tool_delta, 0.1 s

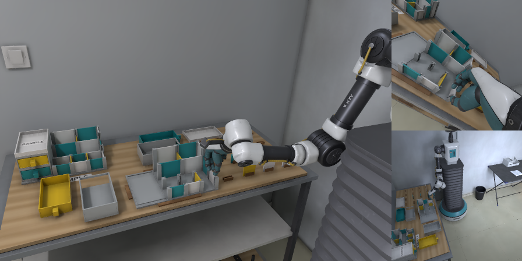R 82 584 868, -2 100 1, -40 -1 92, 17, tips 15 31 124, 24 63 126, 6 63 125, -10 40 66, -21 39 60. Base. Camera 692, 2 44 90, 100 -3 0

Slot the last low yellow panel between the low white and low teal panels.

R441507502500499500499t500500499i499501500m500500500r500500500l501500500 B500500500
